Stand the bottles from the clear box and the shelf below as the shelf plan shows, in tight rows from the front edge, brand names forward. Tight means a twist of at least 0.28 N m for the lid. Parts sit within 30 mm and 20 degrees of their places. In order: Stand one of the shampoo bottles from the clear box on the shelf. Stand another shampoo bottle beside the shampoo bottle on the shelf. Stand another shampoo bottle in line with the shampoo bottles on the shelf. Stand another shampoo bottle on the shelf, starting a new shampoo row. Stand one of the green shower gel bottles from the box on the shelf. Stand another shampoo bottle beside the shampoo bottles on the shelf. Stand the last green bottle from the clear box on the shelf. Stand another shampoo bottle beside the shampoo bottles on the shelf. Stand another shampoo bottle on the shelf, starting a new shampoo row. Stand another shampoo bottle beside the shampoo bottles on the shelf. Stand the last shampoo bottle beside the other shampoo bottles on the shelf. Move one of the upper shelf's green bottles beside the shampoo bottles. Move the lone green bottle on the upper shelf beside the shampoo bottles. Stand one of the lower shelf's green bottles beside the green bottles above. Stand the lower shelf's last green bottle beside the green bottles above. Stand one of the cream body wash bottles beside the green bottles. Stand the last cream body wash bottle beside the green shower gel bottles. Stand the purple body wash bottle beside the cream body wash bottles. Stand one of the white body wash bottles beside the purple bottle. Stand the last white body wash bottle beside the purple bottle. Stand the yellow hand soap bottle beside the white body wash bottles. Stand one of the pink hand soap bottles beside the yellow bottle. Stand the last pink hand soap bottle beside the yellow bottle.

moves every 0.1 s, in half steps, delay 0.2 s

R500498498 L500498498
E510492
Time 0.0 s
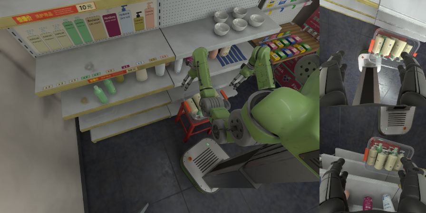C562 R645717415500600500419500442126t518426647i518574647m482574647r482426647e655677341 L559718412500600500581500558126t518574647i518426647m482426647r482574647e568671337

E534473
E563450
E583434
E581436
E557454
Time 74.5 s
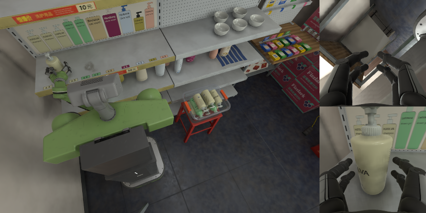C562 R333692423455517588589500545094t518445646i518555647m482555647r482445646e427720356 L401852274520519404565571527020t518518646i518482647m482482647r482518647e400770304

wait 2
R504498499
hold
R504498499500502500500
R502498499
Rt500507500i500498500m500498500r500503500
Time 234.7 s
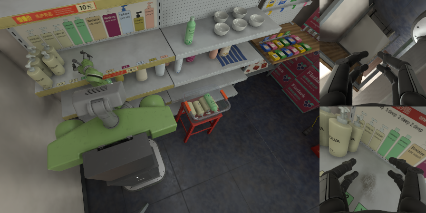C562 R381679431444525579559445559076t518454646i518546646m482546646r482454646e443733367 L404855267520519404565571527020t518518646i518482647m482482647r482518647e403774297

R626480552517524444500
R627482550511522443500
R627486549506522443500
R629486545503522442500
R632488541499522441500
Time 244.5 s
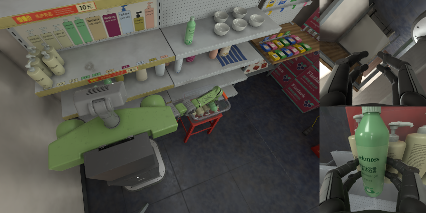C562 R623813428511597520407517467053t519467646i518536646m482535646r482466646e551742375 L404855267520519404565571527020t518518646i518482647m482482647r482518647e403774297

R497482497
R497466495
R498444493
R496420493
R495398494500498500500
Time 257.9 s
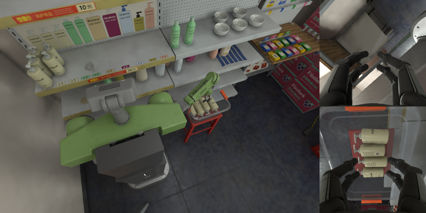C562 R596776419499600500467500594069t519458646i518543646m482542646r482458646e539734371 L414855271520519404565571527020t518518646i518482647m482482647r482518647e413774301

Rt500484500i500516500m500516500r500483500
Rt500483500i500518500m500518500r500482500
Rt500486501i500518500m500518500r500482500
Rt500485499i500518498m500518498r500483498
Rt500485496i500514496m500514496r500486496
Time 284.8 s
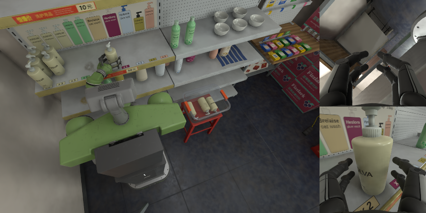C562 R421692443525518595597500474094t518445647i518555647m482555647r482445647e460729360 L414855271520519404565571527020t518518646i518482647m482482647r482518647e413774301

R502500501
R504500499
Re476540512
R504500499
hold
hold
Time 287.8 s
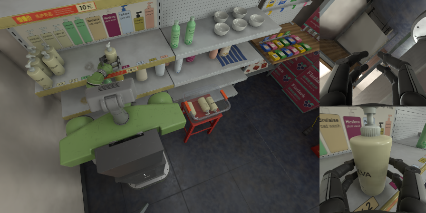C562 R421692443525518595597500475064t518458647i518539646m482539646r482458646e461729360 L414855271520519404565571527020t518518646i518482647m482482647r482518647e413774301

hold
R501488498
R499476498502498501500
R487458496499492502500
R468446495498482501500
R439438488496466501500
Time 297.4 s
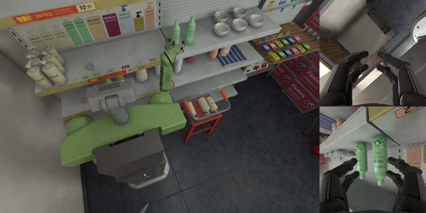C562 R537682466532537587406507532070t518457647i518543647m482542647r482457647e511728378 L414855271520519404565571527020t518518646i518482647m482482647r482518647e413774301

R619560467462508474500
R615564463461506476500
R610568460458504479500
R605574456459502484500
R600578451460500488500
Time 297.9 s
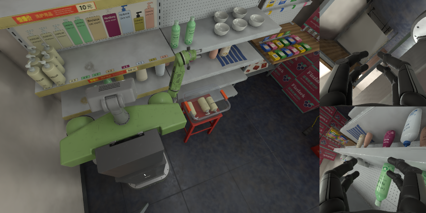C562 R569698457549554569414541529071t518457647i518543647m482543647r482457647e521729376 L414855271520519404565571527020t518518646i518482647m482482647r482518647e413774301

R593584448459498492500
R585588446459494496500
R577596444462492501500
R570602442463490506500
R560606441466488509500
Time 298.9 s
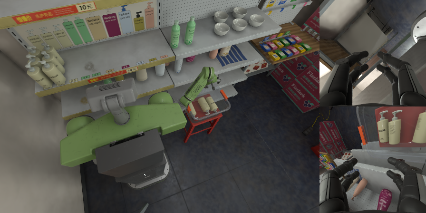C562 R608751428538587530412544482071t518457647i518543647m482543647r482457647e534738367 L414855271520519404565571527020t518518646i518482647m482482647r482518647e413774301

R499606454492486521500
R494584465493488517500
R494548479
R496516493
R498498499500500500500
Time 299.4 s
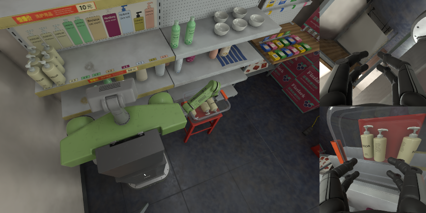C562 R609779417519595525409527468071t518457647i518543647m482543647r482457647e535745362 L414855271520519404565571527020t518518646i518482647m482482647r482518647e413774301

R498496499
hold
R498502499
R498524508
R496552513
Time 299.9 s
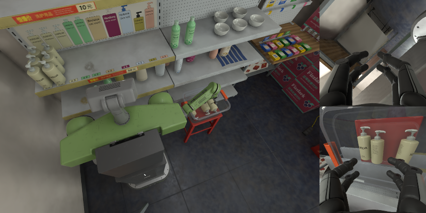C562 R608779416519595525409526467071t518457647i518543647m482543647r482457647e535745362 L414855271520519404565571527020t518518646i518482647m482482647r482518647e413774301

R494578519
R493594523502502501500
R494600525
R494596525
R499586523
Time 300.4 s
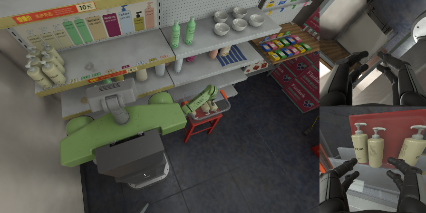C562 R608797421518595525409525468071t518457647i518543647m482543647r482457647e534752363 L414855271520519404565571527020t518518646i518482647m482482647r482518647e413774301

R504578520
R508560515
R507544511
R506530508
R503520505
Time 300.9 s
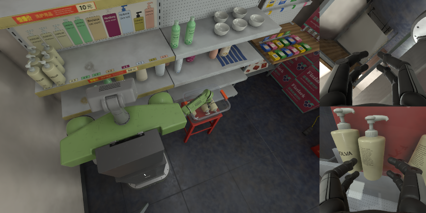C562 R609818426518595525409526468071t518457647i518543647m482543647r482457647e535756365 L414855271520519404565571527020t518518646i518482647m482482647r482518647e413774301

R501510502
hold
hold
hold
hold
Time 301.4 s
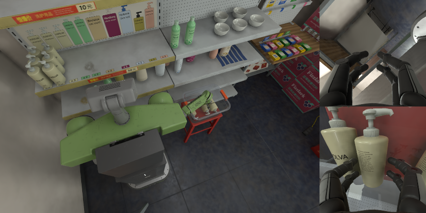C562 R609822427518595525409526468071t518457647i518543647m482543647r482457647e536757366 L414855271520519404565571527020t518518646i518482647m482482647r482518647e413774301

hold
R498498499
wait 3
Rt500495500i500506500m500506500r500494500
Rt500494500
Ri500505500m500505500r500495500
Rt500496500
hold
Rt500498500
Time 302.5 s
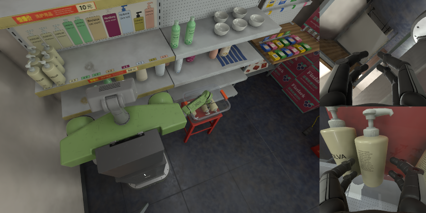C562 R609822428519595525409526468082t518451647i518549647m482549647r482451647e536757366 L414855271520519404565571527020t518518646i518482647m482482647r482518647e413774301

hold
R500498500
R502496501
R504496501t500501500
R504496501500498500500
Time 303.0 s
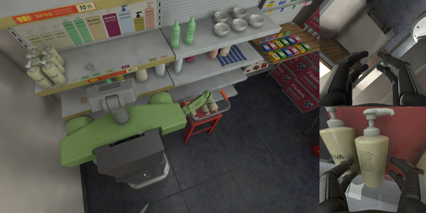C562 R610822428518595525409526468084t518449647i518549647m482549647r482451647e536756366 L414855271520519404565571527020t518518646i518482647m482482647r482518647e413774301

R504496501
R502500501
R498504499
R496508499
R494510498
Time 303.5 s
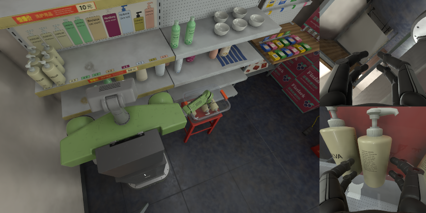C562 R610822428518595525409526468083t518450647i518549647m482549647r482451647e537756367 L414855271520519404565571527020t518518646i518482647m482482647r482518647e413774301

R494512498
R498512501
R499512502
R499512502
R499510502t500497500
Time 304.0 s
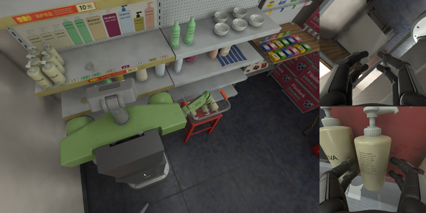C562 R609825428518595525409526468080t518453647i518549647m482549647r482451647e536757367 L414855271520519404565571527020t518518646i518482647m482482647r482518647e413774301

R499510502t500496500
R501510502t500495500
R501506502t500494500
Rr500499500
Rt500493500
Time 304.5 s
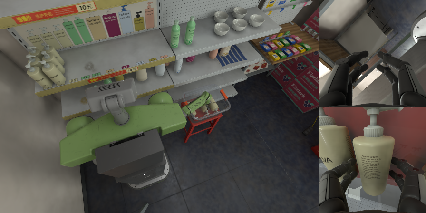C562 R609827428519595525409526468079t518454647i518549647m482549647r482452647e537757367 L414855271520519404565571527020t518518646i518482647m482482647r482518647e413774301

Rt500492500
Rr500498500
Rt501500500i500496500m500496500r500504500
Rt500502500i500495500m500495500r500505500
Rt500502500i500495500
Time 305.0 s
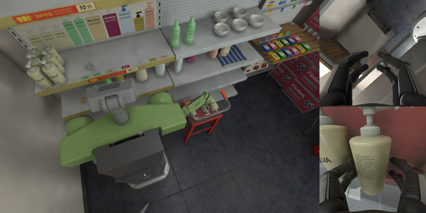C562 R609827428519595525409526468079t518454647i518548647m482548647r482451647e536758367 L414855271520519404565571527020t518518646i518482647m482482647r482518647e413774301

Rt500502500i500495500m500495500r500505500
Rt500503500i500495500m500495500r500505500
Rt500504500i500495500m500495500r500505500
Rt499500500i500499500m500500499r500499500
Rt500507499i500488499m500488499r500512499
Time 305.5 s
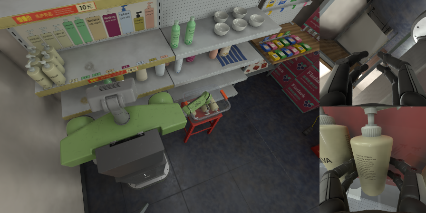C562 R610828429518595525409526468068t518457647i518542647m482542646r482457647e537757367 L414855271520519404565571527020t518518646i518482647m482482647r482518647e413774301

Rt500517497i500474495m500474495r500526495
Rt500527494i500463490m500463490r500539490
hold
Rt500525495m500464491
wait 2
R499484498
R497468495
R497442495
R495420494
R497398495
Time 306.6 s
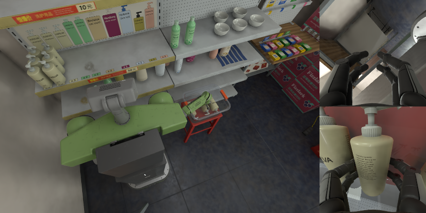C562 R609824428518595525409526467064t518460646i518540646m482540646r482459646e536757366 L414855271520519404565571527020t518518646i518482647m482482647r482518647e413774301

R499384498
R499378498
R499378498
R499378498
R501376498498502499500
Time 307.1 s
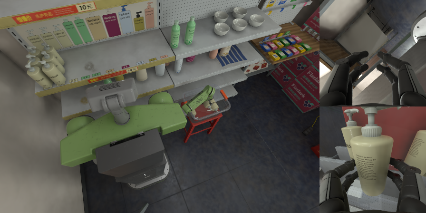C562 R609798427518595525409526468064t518460646i518540646m482541646r482459646e536749366 L414855271520519404565571527020t518518646i518482647m482482647r482518647e413774301

R509372497495512494500
R519366493495524490500
R525364493495538482500
R525362495497550476500
R516362501504556472500
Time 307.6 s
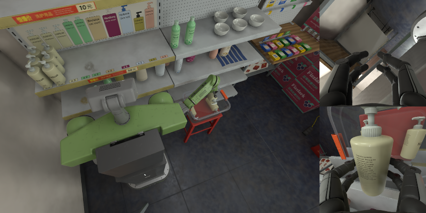C562 R611767426526594520407530478064t518460646i518540646m482541646r482459646e539736371 L414855271520519404565571527020t518518646i518482647m482482647r482518647e413774301

R507364506511556472500
R493370508518554474500
R481376513524552474500
R470384516532550476500
R461392520537548480500
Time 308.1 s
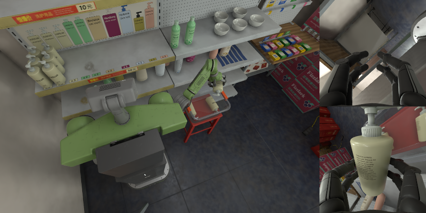C562 R615733427554584508417550526064t518460646i518540646m482541646r482459646e537724378 L414855271520519404565571527020t518518646i518482647m482482647r482518647e413774301

R454400522541544481500
R446408526544540484500
R440416526548538487500
R436420527551536490500
R431428527554532493500
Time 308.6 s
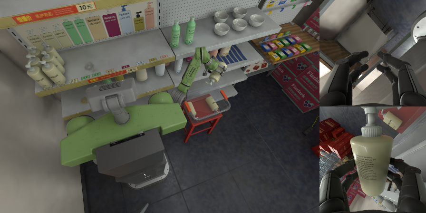C562 R604707434570570510446544572064t518460646i518540646m482541646r482459646e529717383 L414855271520519404565571527020t518518646i518482647m482482647r482518647e413774301

R427436528557528496500
R422444529559524499500
R425450528554522501500
R451468517535514502500
R482486505514504502500
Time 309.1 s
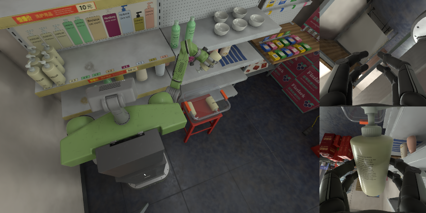C562 R586691442578559523471502596064t518460646i518540646m482541646r482459646e519715385 L414855271520519404565571527020t518518646i518482647m482482647r482518647e413774301

hold
hold
hold
hold
R495494494
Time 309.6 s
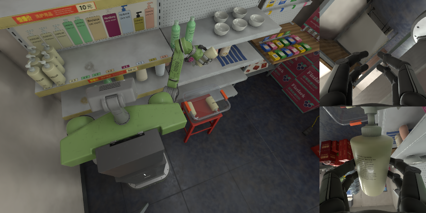C562 R582688444578557526475491596064t518460646i518540646m482540646r482459646e518715385 L414855271520519404565571527020t518518646i518482647m482482647r482518647e413774301

hold
hold
hold
R462480509524508503500
R427466522550514509500
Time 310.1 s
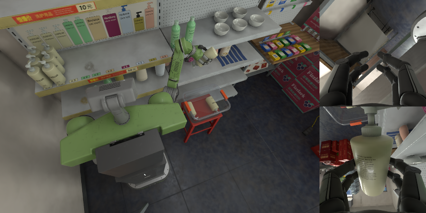C562 R582688444578557526474492596064t518460646i518540646m482540646r482459646e518714385 L414855271520519404565571527020t518518646i518482647m482482647r482518647e413774301

R406458528561514514500
R406462528560512516500
R406468528559512520500
R406474528560510524500
R403476525558506528500
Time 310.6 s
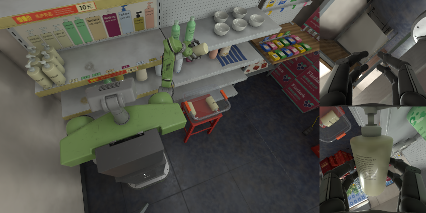C562 R560680452575550543490445583064t518460646i518540646m482540646r482459646e508715386 L414855271520519404565571527020t518518646i518482647m482482647r482518647e413774301

R399478522556504529500
R396480521553502533500
R394482520552502534500
R392484518551500538500
R391488515550500542500
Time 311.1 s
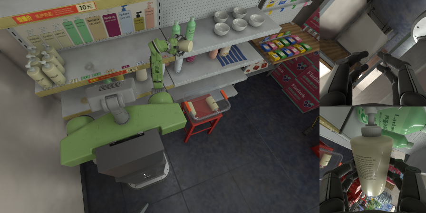C562 R534675460565542563513412545064t518460646i518540646m482540646r482459646e497717385 L414855271520519404565571527020t518518646i518482647m482482647r482518647e413774301

R388488510547498545500
R387490508544498547500
R384492503542496548500
R383496501540496549500
R380496496537498551500
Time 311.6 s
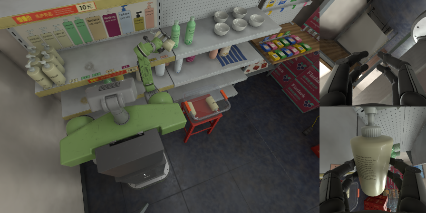C562 R504673464549535580550414508064t518460646i518540646m482540646r482459646e486720382 L414855271520519404565571527020t518518646i518482647m482482647r482518647e413774301

R379500491534498554500
R377502484531498555500
R377506478530500555500
R379510470528506554500
R384514461526510554500
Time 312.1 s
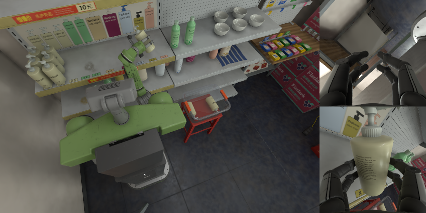C562 R471674462533529590584448486064t518460646i518540646m482540646r482459646e474724376 L414855271520519404565571527020t518518646i518482647m482482647r482518647e413774301

R400520451524516547500
R417522442521524540500
R442524430522534532500
R460522423520540523500
R480518427516538515500
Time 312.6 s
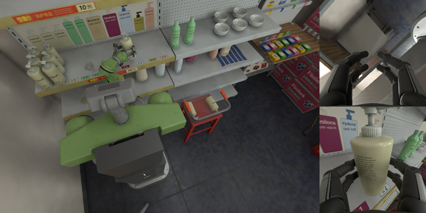C562 R447680448539522589592489463064t518460646i518540646m482540646r482459646e461728368 L414855271520519404565571527020t518518646i518482647m482482647r482518647e413774301

R495510440512532508500
R504504466505520504500
hold
hold
hold
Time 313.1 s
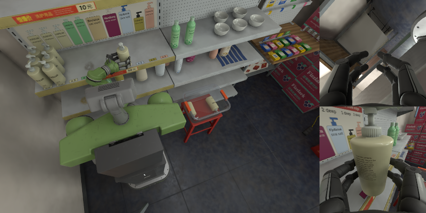C562 R444683436556518581582500443064t518460646i518540646m482540646r482459646e455729364 L414855271520519404565571527020t518518646i518482647m482482647r482518647e413774301

hold
Re474526511
R507496498
R509498498
Re478528512
hold
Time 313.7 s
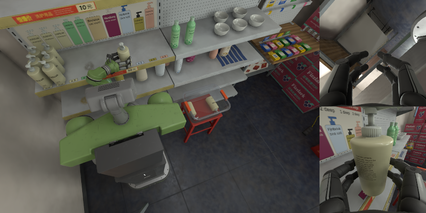C562 R445683436557518580582500442064t518460646i518540646m482540646r482459646e456729364 L414855271520519404565571527020t518518646i518482647m482482647r482518647e413774301

R502496499
hold
R502498499
R499504510
R493514523
R487522536
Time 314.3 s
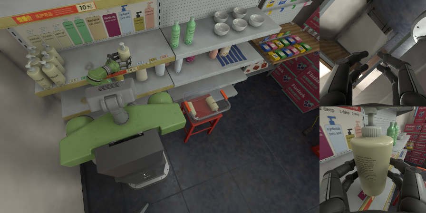C562 R445683437557518580582499442064t518460646i518540646m482540646r482459646e455730365 L414855271520519404565571527020t518518646i518482647m482482647r482518647e413774301

R485524542i499464490m499464491r499537490
R486520540i499464490m499464491r499537490
R488514532i499464490m499464491r499537490
R493510525i499464490m499464491r499537490
R497508518i499464490m499464491r499537490
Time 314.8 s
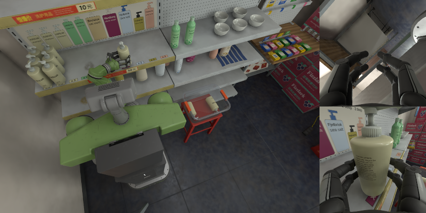C562 R441689447557518580582499442064t518460646i518540646m482540646r482459646e452733370 L414855271520519404565571527020t518518646i518482647m482482647r482518647e413774301

R500506508i499464490m499464491r499537490
R501506502i499464490m499464491r499537490
Ri499464490m499464491r499537490
Ri499464490m499464491r499537490
R501498496i499464490m499464491r499537490
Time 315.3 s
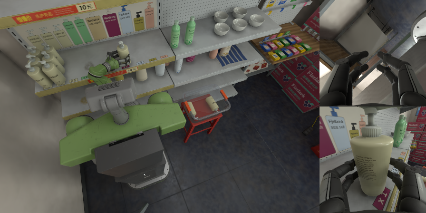C562 R440692451557518580582499442064t518460646i518540646m482540646r482459646e452734372 L414855271520519404565571527020t518518646i518482647m482482647r482518647e413774301

Ri499464490m499464491r499537490e487510509
Ri499464490m499464491r499537490
Ri499464490m499464491r499537490
Ri499464490m499464491r499537490
R502500499t500518497i499472494m499472494r499528494
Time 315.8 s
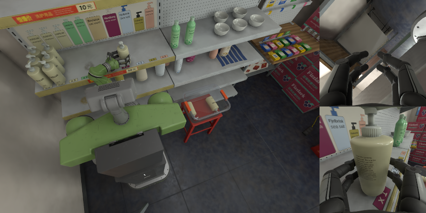C562 R440692450557518580582500442064t518460646i518540646m482540646r482459646e451735372 L414855271520519404565571527020t518518646i518482647m482482647r482518647e413774301

Rt500506499i500490499m500490499r500510499
Rt500499500i500501500m500501500r500499500
Rt500499500i500501500m500501500r500499500
R502498499t500499500i500501500m500501500r500499500
Rt500498500i500502500m500502500r500498500
Rt500495500i500505500m500505500r500495500
Rt500489500i500511500m500511500r500490500
Rt500489500i500511500m500511500r500490500
Rt500493500m500507500
hold
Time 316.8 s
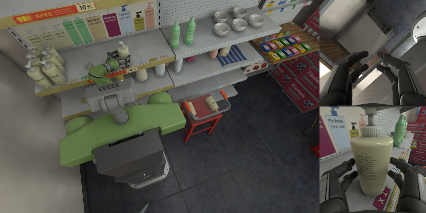C562 R440692450557518580582499442084t518449646i518550647m482550647r482450646e451735372 L414855271520519404565571527020t518518646i518482647m482482647r482518647e413774301

hold
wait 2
R502500499499498502500
R503498497498484501500
R507498496495468503500
R510498495493452504500
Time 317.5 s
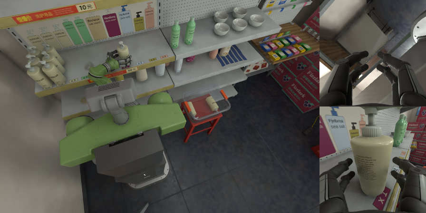C562 R440692451555519581583500444094t518445646i518555647m482555647r482445646e452736372 L414855271520519404565571527020t518518646i518482647m482482647r482518647e413774301

R512496495493442504500
R511496497491440503500
R511496499491440502500
R509496498491446502500
R507496498491450502500
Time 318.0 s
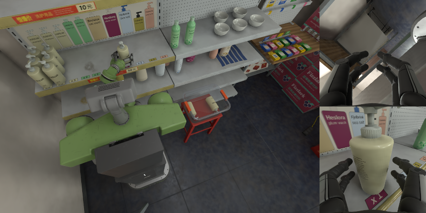C562 R440692450513526596599500487094t518445646i518555647m482555647r482445646e465743369 L414855271520519404565571527020t518518646i518482647m482482647r482518647e413774301

R507498498492454500500
R506498500494456498500
R506498500494458498500e541498529
R506498500494458500500
R504498501494458500500
